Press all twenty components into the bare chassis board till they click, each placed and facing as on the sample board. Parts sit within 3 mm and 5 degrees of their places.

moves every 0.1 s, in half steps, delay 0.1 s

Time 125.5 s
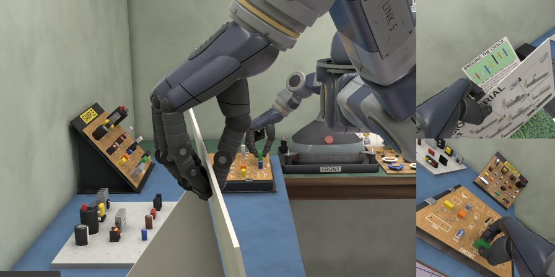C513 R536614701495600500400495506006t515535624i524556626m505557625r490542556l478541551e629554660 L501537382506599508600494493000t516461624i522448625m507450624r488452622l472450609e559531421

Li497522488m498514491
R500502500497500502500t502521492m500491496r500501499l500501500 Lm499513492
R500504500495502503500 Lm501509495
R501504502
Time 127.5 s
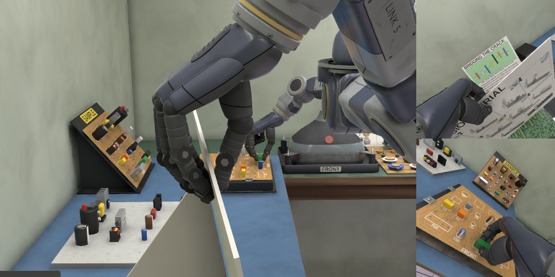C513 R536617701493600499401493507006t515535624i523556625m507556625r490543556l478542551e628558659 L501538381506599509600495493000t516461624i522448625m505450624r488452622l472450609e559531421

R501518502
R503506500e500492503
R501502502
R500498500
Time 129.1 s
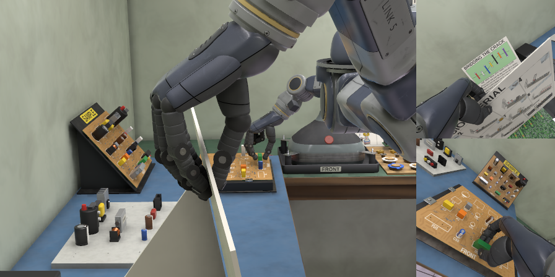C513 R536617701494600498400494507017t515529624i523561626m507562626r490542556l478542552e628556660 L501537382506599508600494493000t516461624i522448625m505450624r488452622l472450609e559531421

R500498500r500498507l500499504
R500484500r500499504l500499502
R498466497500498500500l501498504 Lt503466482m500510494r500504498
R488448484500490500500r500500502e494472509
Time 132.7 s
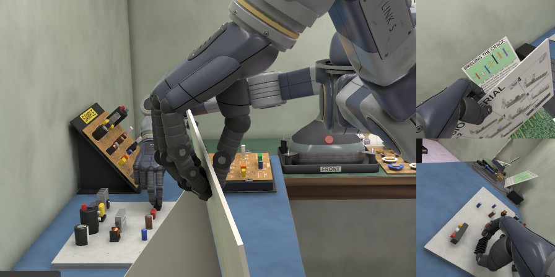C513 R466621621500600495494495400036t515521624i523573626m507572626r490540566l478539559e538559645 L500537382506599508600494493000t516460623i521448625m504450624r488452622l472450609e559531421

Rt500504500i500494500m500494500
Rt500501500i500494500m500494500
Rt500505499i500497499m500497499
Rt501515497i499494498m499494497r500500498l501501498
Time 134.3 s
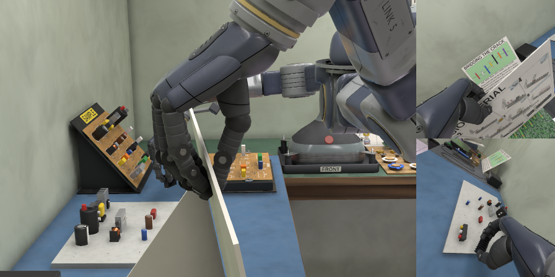C513 R476609635496600496443495418025t516526624i524563624m505570626r490541557l478541551e566554665 L501537382506599508600495493000t516461624i522448625m503450624r488452622l472450609e559531421

R547476562500570500500t499522493i499494499m501484494r500501499e604468532
R547480562498570501500t500523492m500483493r499501499e597460522
R548482564497570500500
R547482567499570498500t500523493
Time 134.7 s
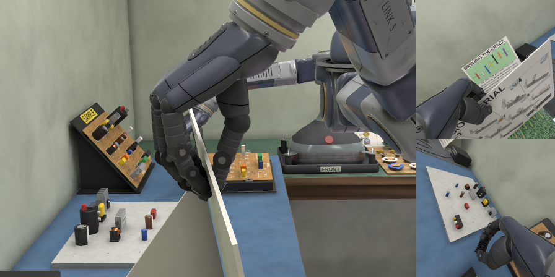C513 R486604649495600498409494459024t516527624i524563625m505570626r490542556l478542551e588545671 L501537382506599508600494493000t516461624i522448625m503450624r488452622l472450609e559531421

R546484565500570500500e559428500
R545486564500572500500e544412493
R546488565500572500500
R546488565500570500500
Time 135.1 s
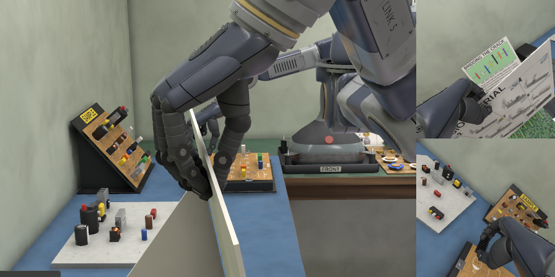C513 R496601664494600501401494512024t516527624i524562625m505570626r490542556l478542551e599528669 L501537382506599508600494493000t516461624i522448625m503450624r488452622l472450609e559531421

R547490562500570500500e527482493
R546494565498572501500
R546496568498574501500
R545498566500572500500t499523492r500501500
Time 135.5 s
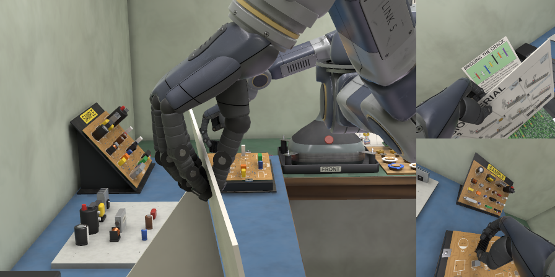C513 R505599676495600503417494555024t516527624i524562625m505570626r490542556l478542551e604526668 L501537382506599508600494493000t516461624i522448625m503450624r488452622l472450609e559531421

R545502566500572500500e491502501
R546506565500572500500e484500502
R544512562502568499500e476508505
R542518559499564498500e475512506
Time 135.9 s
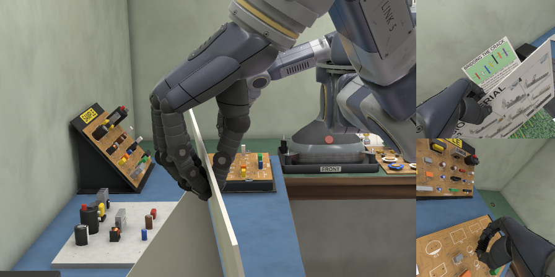C513 R515601692498600506463494593024t516527624i524562625m505570626r490543556l478542551e602527669 L500537382506599508600494493000t516461624i522448625m503450624r488452622l472450609e559531421

R537524552499558498500e470516506
R531530544500550500500t498519494i499497498e475520506
R526540533500536500500t498521493i498495498
R519544523500524500500t497515496i499499500m501485495 Lt500466482i497524486
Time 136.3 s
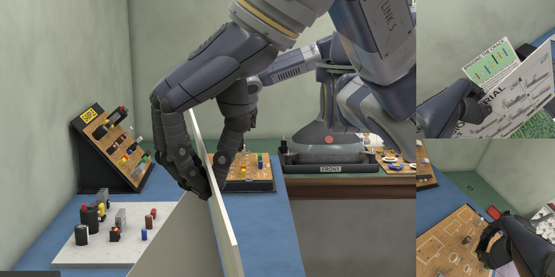C513 R522608702500600505499495600024t515527624i524562624m505570626r490543556l478542551e597531670 L501537382506599508600494493000t516461624i522448625m503450624r488452622l472450609e559531421

R511536512502514499500t498515496i499499500
R505526504
R501514502
hold
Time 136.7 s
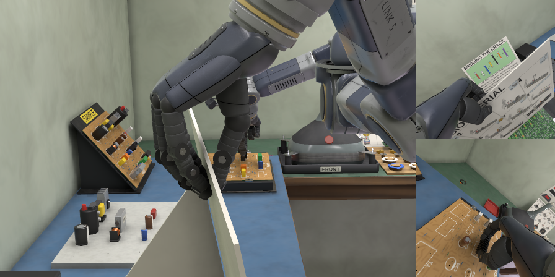C513 R523614703501600506505494600025t513526624i523562624m507570626r490543556l478542551e596536671 L500537382506599508600494493000t515461624i521448625m503450624r488452622l472450609e559531421

hold
Rt501516496
hold
R500500497500494500500
R499504496500490497500
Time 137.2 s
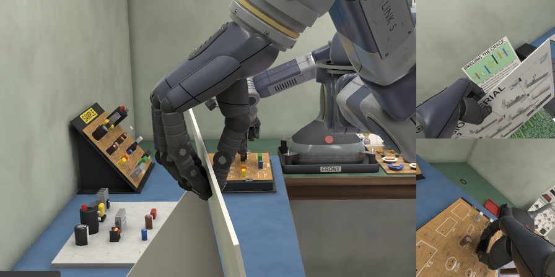C513 R523614703501600506504494600025t514526624i523563624m507570626r490543556l478542551e596536671 L501537382506599508600494493000t515461624i521448625m503450624r488452622l472450609e559531421

R500504497500492497500
R500504500
R503506500
R503506500
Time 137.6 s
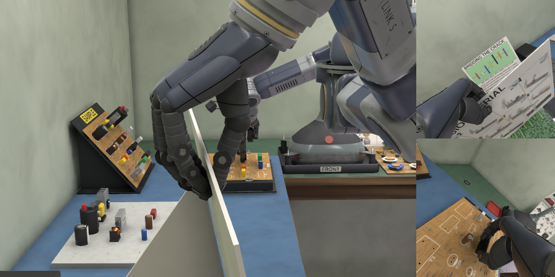C513 R523615703502600506499494600025t514526624i523563624m507570626r490543556l478542551e596536671 L501537382506599508600494493000t515461624i521448625m503450624r488452622l472450609e559531421

R503506500
R501506502
R503506500t502516496i499500500m499485494
Rt502519495i499498500m499484494
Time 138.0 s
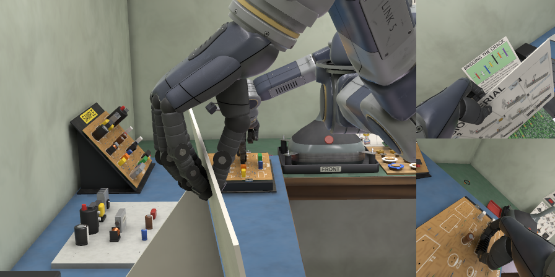C513 R523616703502600506499494600025t514526624i523563624m507570626r490543556l478542551e596537671 L501537382506599508600494493000t515461624i521448625m503450624r488452622l472450609e559531421

Rt502521493i499497499m499483492
Rt502523492i499495498m499482492
hold
R503510500
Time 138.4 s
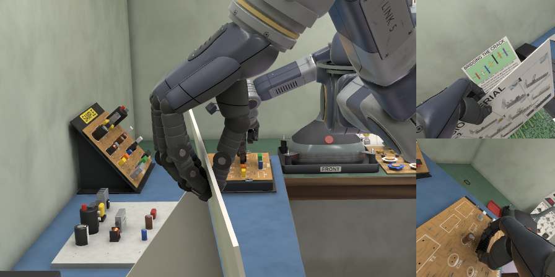C513 R523616703502600507499494600024t514527624i523562624m506570625r490543556l478542551e596537671 L500537382506599508600494493000t515461624i521448625m503450624r488452622l472450609e559531421

R503516500i499497500e496504501
R503520500e496506501
R504522502e496510501
R504526502e496512501
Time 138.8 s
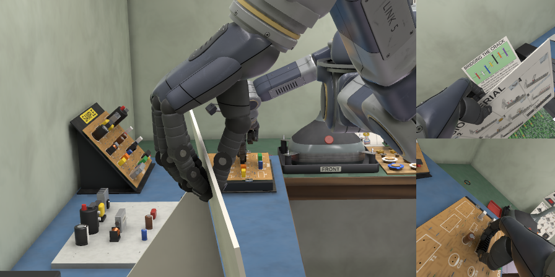C513 R523616702501600507499493600023t514527623i523561624m505571625r490543556l478542551e595537671 L501538381506599509600495493000t515461624i521448625m503450624r488452622l472450609e559531421

R504526502
R504526502t503522493i500494497m500485496
hold
R504524502
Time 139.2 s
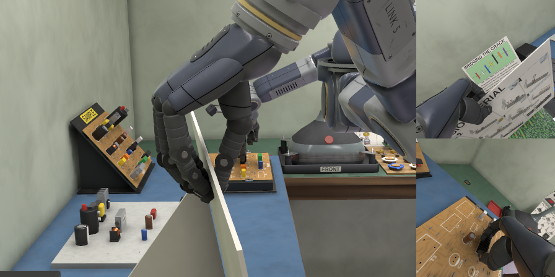C513 R523617702501600507499493600022t514527623i523559623m505571625r490543556l478542551e595537671 L501538381506599509600495493000t515461624i521448625m503450624r488452622l472450609e559531421

hold
R504520502
R504512502
R504506502
R505500504
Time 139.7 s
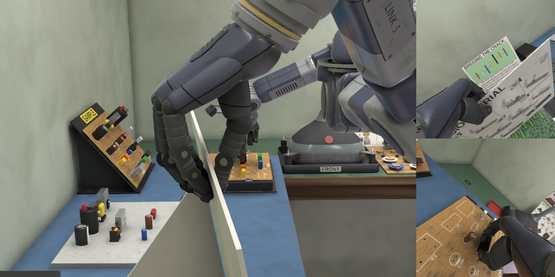C513 R523617702502600507499493600021t514528623i523558622m505571625r490543556l478542551e595537671 L501537382506599508600495493000t515461624i521448625m503450624r488452622l472450609e559531421

R504496502
R504494502
R504492502
hold
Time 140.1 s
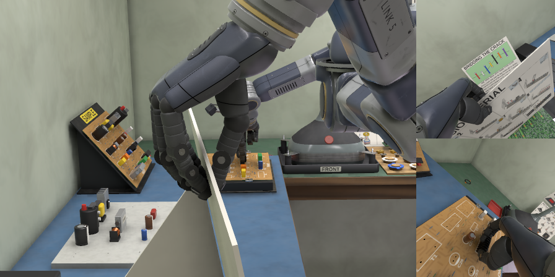C513 R523616702502600506499494600021t514528623i523558622m505572626r490543556l478542551e595537671 L500537382506599508600494493000t515461624i521448625m503450624r488452622l472450609e559531421

hold
R502496503t502516496i499498500m500487496
R502498503t501506499i500499500m500495499
Rt500499500i500501500m500501500 Lm502509495r501503499
R504500502t500499500i500503500m500502500
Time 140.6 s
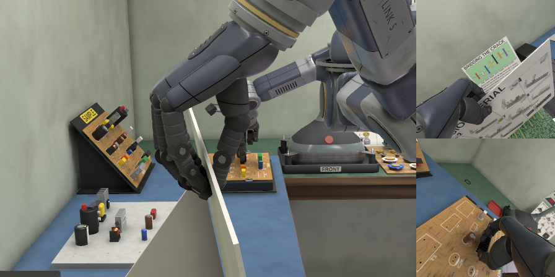C513 R523616702502600506499494600023t514527624i523557623m505572626r490543556l478542551e595537671 L501537382506599508600494493000t515461624i521448625m503450624r488452622l472450609e559531421

Rt500498500i500504500m500504500
Rt500497500i500505501m500504500
Rt501493500i501513502m500504499r500498503l500498504 Lm498510494
Ri500517502m501500499r500499503l500499503
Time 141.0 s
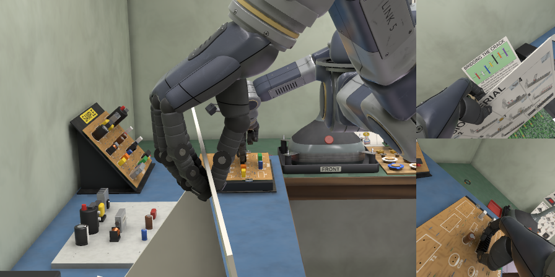C513 R523616703502600506499494600030t514523624i523562623m505576626r490543556l478542551e595537671 L500537382506599508600494493000t515461624i521448625m506450624r488452622l472450609e559531421

Ri500517502r500498507l501498506
R501498502i500509501r500500504l501500503 Lm503507496r500503498
R500484500t500500501i500500501r500500504l500500503
R500466497i500496500r500500502l500500502e503476498
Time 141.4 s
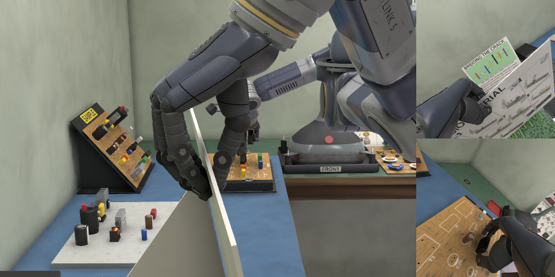C513 R523616703502600506500494600044t515518624i524580625m506576625r490541563l478540556e596536671 L501537382506599508600494493000t515461624i521448625m503450624r488452622l472450609e559531421

R497448485500496500500r500500502e505466497 Lm501509495r501504498
R488434466500488500500t500504500i500496500m500496500r500499502l501499502e505456494
R472438436501478502500t500505500i500495500m500495500r500499502e498458494
R461452407500470500500t500505500i500495500m500495500e487470495
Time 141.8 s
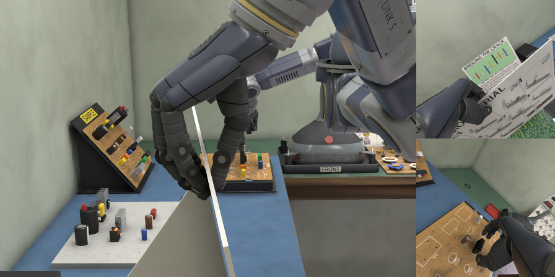C513 R521604697501600507493493600039t515520625i524574626m506574625r490541565l478539559e597528670 L501537382506599508600494493000t515461624i521448625m502450624r488452622l472450609e559531421

R451466390500464500500t500505500i500494500m500495500e476480497
R449480384498462501500t500502500i500498500m500499500e468502500
R449490384498462501500t501510498i500495499m500495499r500500498l500500499e465524505
R449496384498462501500t500504499i500498499m500498499r501500500l501500500e450520501
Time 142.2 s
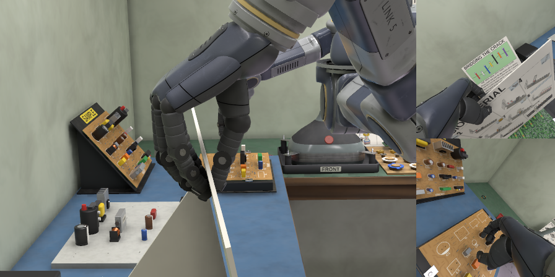C513 R509597673499600507467493594028t515525625i524569625m506569625r490540566l479539559e590528670 L500537382506599508600494493000t515461624i521448625m502450624r488452622l472450609e559531421

R449502384500462500500t501512497i499493499m500494498r500500498l500500499e437512498
R449504384500462500500t500501500i500499500m500499500r500500501l500500501e428510492
R449508384498462501500t500508498i500496499m500496499r500500498l500501498e425510487
R449510384498460501500t499492502i501503501m500503502r500500501l500500501e424512483
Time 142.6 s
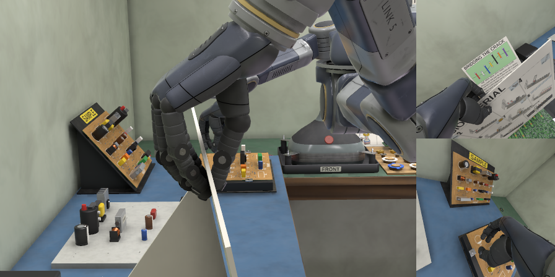C513 R497597647497600507441493580015t516534623i523564625m506564624r490540565l479539559e574530668 L500537382506599508600494493000t515461624i521448625m502450624r488452622l472450609e559531421

R449512384498460501500m500503501e418514475
R451514385498462501500t499492502m500503501e415516467
R451518385498462501500e416520461
R451520385498462501500e421522458
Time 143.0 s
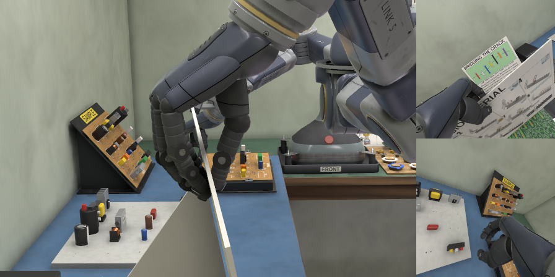C513 R485601621495600505420493559024t515527624i524566625m506567625r490540566l478539560e556533661 L500537382506599508600494493000t515461624i521448625m502450624r488452622l472450609e559531421

R451522385498462501500e424522451
R452522387500462503500e426524444
R452524392500464503500e431526441
R456528396498466501500e439526442
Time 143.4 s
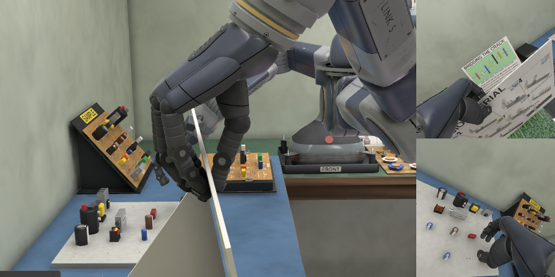C513 R474606595493600503406493534025t515527625i524566625m506567625r490540566l478539560e539538650 L500537382506599508600494493000t515461624i521448625m502450624r488452622l472450609e559531421

R460530409498470501500e450524447
R467528423498474501500e461522452
R474526440498480501500e471520462
R480524455500484503500
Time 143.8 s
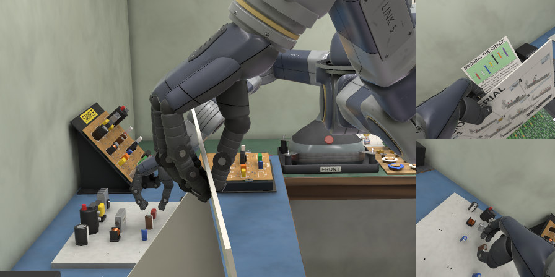C513 R465612575493600501401493513025t515527625i524566625m506567625r490540566l478539560e530543639 L500537382506599508600494493000t515461624i521448625m502450624r488452622l472450609e559531421

R489522474500490503500 Li498525485m503510494
R495518486498494501500
R499512496
hold
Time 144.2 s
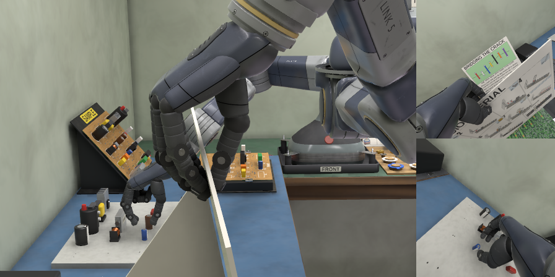C513 R462617570492600501400492506025t515527625i524566625m506567625r490540566l478539560e528546636 L500537382506599508600494493000t514461624i521448625m502450624r488452622l472450609e559531421

hold
hold
hold
hold
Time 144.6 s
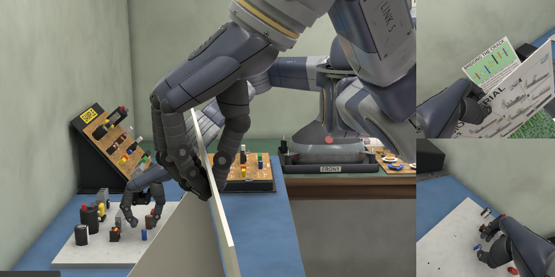C513 R462617570492600500400492506025t515527625i524566625m506567625r490540566l478539560e528546636 L500537382506599508600494493000t514461624i520448625m502450624r488452622l472450609e559531421

R502498503
hold
hold
hold
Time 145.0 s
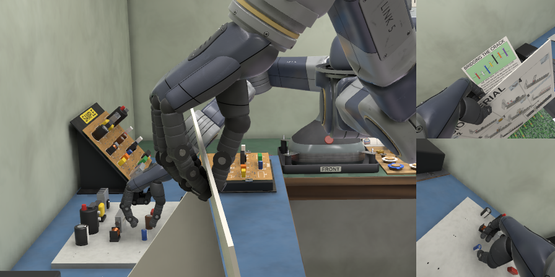C513 R462617570492600500400492506025t515527625i524566625m506567625r490540566l478539560e528546636 L500537382506599508600494493000t514461624i520448625m502450624r488452622l472450609e559531421

R503506500
R504516499
R506522501501502502500
R504520502t500506500i500495500m500496500
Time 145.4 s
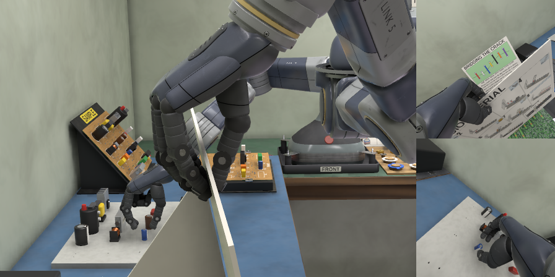C513 R462620570492600500400492506025t515527625i524566625m506567625r490540566l478539560e528548635 L500537382506599508600494493000t514461624i520448625m502450624r488452622l472450609e559531421

R501514502500500500500m500495500
R501508502t500506500i500494500m500495500
Rt500506500i500494500m500495500
Rt500505500i500494500m500495500
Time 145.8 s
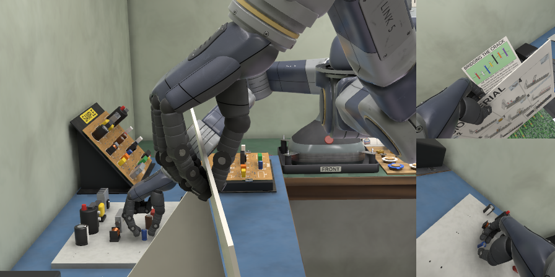C513 R462623570492600501401492507013t515533625i524561626m506562625r490540566l478539560e528550635 L500537382506599508600494493000t514461624i520448625m502450624r488452622l472450609e559531421

Rt500505500i500494500m500495500
Rt500501500i499497500m500495500
Ri499499499m500497500
Rt501509497i499496498m500498498l501500499
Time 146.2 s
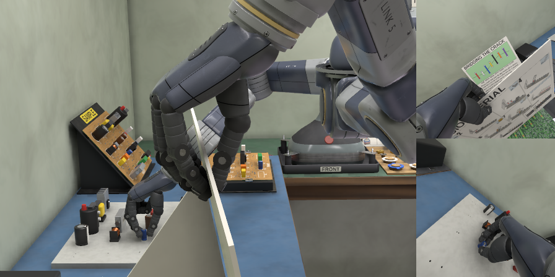C513 R462623570492600501401492507006t515535625i524556626m506556626r490540566l478539560e528550635 L501537382506599508600494493000t514461624i520448625m502450624r488452622l472450609e559531421

Rt502516495i499493498m500497498r500500497l501500497
Ri499493498
R503496500t501513496m499495498r500500497l501500497
R502482503m499494497r500500497l501500497
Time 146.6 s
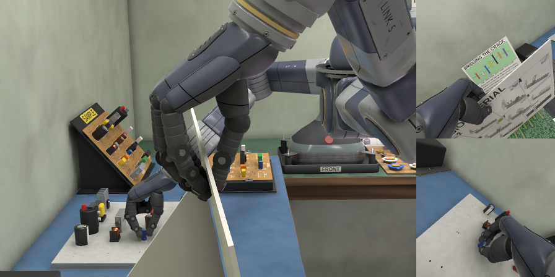C513 R462623570492600501401492507004t515537625i525556626m507557625r490540563l479539557e528550635 L500537382506599508600494493000t514461624i520448625m502450624r488452622l472450609e559531421

R505466511i498493497e503478508
R516454533i498493497r500500497l500500498e518462532
R528448556t502513495r500500497l500500498e534462552
R539448585t502514495i498493497e557460570 Lm503511494r500503499
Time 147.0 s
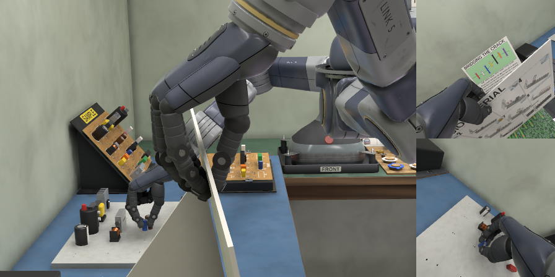C513 R464615574492600501401492507003t514537625i524555625m506557625r490540560l479539554e533543642 L500538382506599508600494493000t514461624i520448625m502450624r488452622l472450609e558531421

R545452605t502515494i498492497m500493497r500501498l500501498e577454580
R549460615t502516494i498491497e593458579
R552464618l500501499e607464574 Lm500508496r500501499
R552468618r499501499l500501499e614462564
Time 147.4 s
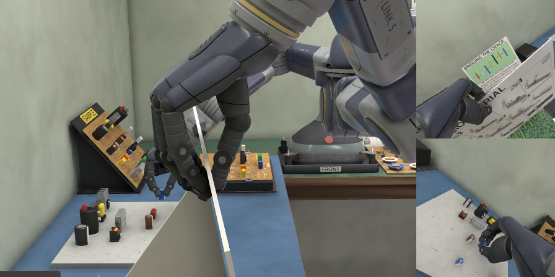C513 R474605597492600501401492507003t514538624i525555626m506557625r491541558l479540552e553534659 L501537382506599508600495493000t515461624i521449624m506450624r487452622l472450609e558531421

R553472619e616462550
R554478621e623488542 Li498524486r501504498
R553478619r500501499l500501500e626500533
R553482619499498498500e616488515
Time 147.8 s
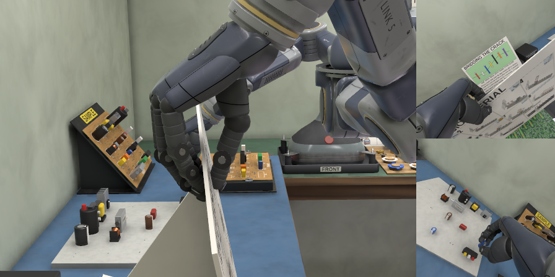C513 R485599623492600501401492507003t514538624i525555626m506557625r490541557l478541551e580530669 L501537382506599508600494493000t515461624i521449624m506450624r487451622l472450609e558531421

R552484622e604478502
R552486622e598488497
R552488622e589506494
R552492622e579528493
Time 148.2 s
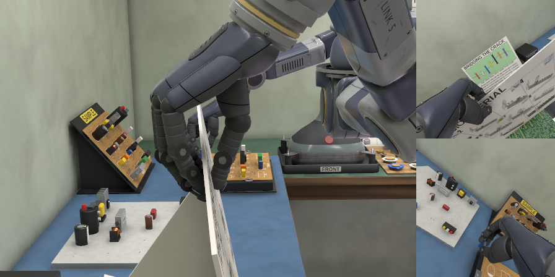C513 R497596650492600500401492506003t514538624i525555626m506557625r490542556l478542551e603528669 L501537382506599508600494493000t515461624i521449625m506450624r487451622l472450609e558531421

R554494624e566540493
R554498624e556546492
R552502622e541548493 Lt502466482m499509495
R554506621e524550495
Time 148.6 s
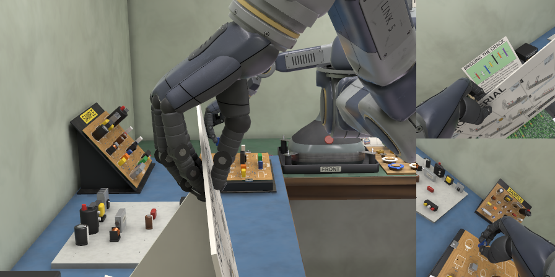C513 R508595677492600500401492506003t514538624i525555626m506557625r490542556l478542551e616538667 L500537382506599508600494493000t515461624i521449625m506450624r487451622l472450609e558531421

R553510619e513544498
R551520616t503515495r500501499e502540499
R546528610e485542503
R540540591e481538504
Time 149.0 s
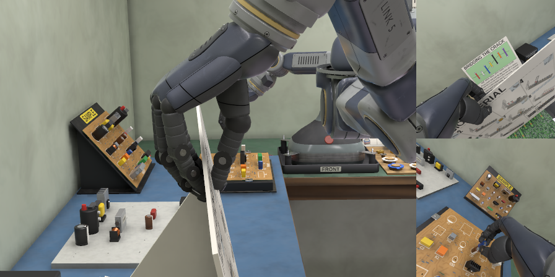C513 R519598703492600500401492506003t514538624i525555626m506557625r490543556l478542551e616548667 L501537382506599508600494493000t515461624i521449625m505450624r487451622l472450609e558531421

R533552570e479532505
R518554543
R509550520
R505542507
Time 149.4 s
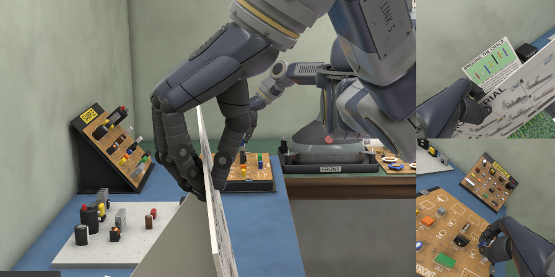C513 R525610716492600500400492506003t515538624i525555626m506556625r490543556l478542551e612555667 L501537382506599508600494493000t515461624i521449625m505450624r487451622l472450609e558531421

R503528500 Lt503466482m500510494r502505498
R502514499
R503504500
hold
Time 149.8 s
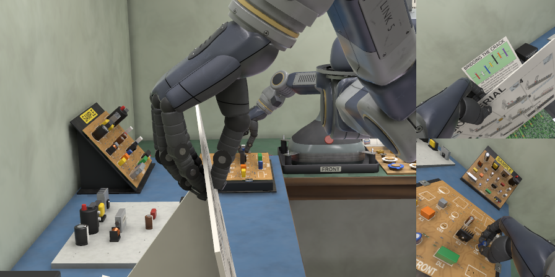C513 R525615716492600500400492506003t515538624i525555626m506556625r490543556l478542551e612558667 L501537382506599508600494493000t515461624i521449625m502450624r488452622l472450609e558531421

hold
R504500499501502504500
R507502500499506508500
R506504501
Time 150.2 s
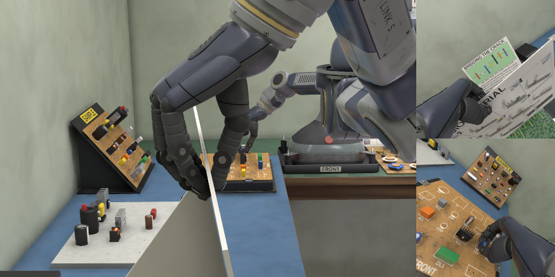C513 R525615716490600501401490507003t515538624i525555626m506556625r490543556l478542551e614559666 L500537382506599508600494493000t515461624i521449625m502450624r488452622l472450609e558531421

R504504502 Lm503510494
R503506500
R503508500
R503508500
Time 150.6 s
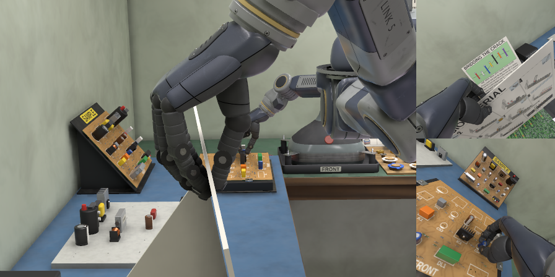C513 R525616716489599500401489509003t515538624i525555626m506556625r490543556l478542551e614560666 L501537382506599508600494493000t515461624i521449625m502450624r488452622l472450609e558531421

R503506500
R503504500
hold
hold
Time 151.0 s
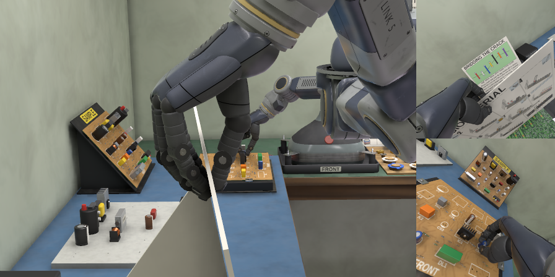C513 R526617716489599500401489509003t515538624i525555626m506556625r490543556l478542551e614561665 L501537382506599508600494493000t515461624i521449625m502450624r488452622l472450609e558531421

R501510502
R503514500
R503518500
R501522502
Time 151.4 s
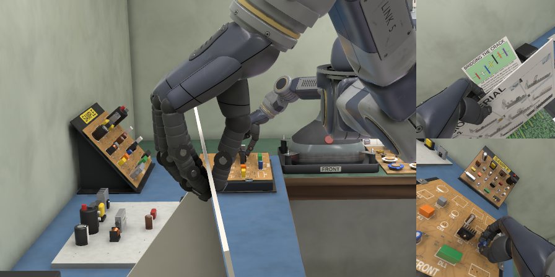C513 R526617716488599501401488509002t515538624i525555626m506556625r490543556l478542551e613561665 L501537382506599508600495493000t515461624i521449625m502450624r488452622l472450609e558531421

R501526502e498504497 Lm503511493r500504498
R501526502
hold
Rt502516494 Lm500509495r501502499
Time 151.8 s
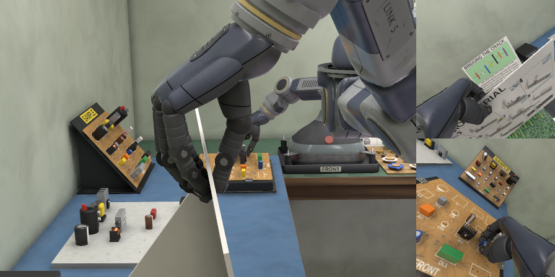C513 R526618716488599501401488509002t515538624i525555626m506556625r490543556l478542551e613561665 L501538381506599509600495493000t515461624i521449625m505450624r487452622l472450609e558531421

R501524502
hold
R501522502 Lr501505498
R501514502
